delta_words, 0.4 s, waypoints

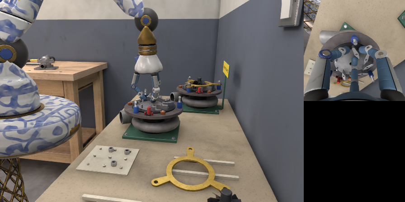R -5 213 771, 5 100 7, 100 -4 -8, 26, tips 0 -21 146, 19 11 147, -17 10 145. Base. Camera 317, 0 28 96, 100 -1 0

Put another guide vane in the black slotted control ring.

R left 1 up 35 away 9 close 19t500508497i488494495m510494496 B500500500
